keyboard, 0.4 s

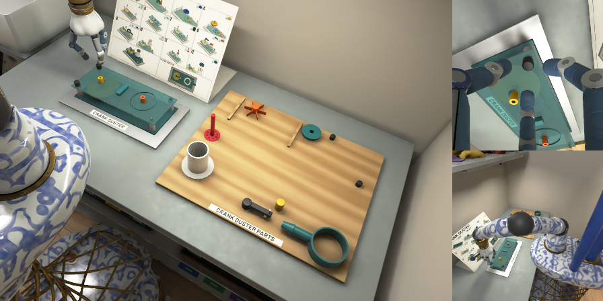R -352 682 871, 0 100 -1, 99 0 13, 40, tips 0 -28 147, 24 14 147, -24 14 147. Base. Camera 785, 6 79 61, 100 -7 0

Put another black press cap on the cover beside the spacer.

B 0 -40 0.0
